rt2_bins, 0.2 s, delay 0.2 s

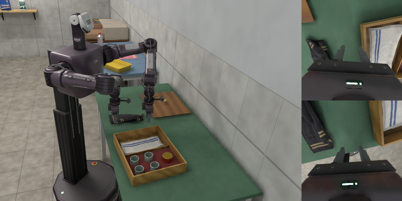R 257 62 108, 0 0 -100, 57 -82 -1, 45. L 436 188 108, 0 1 -100, 58 -82 -1, 44. Base. Camera 1095 -1083 1027, -40 78 -48, 88 48 5

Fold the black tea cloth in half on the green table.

0 128 129 128 128 128 128 151 128 129 128 128 128 128 153 95 159 129
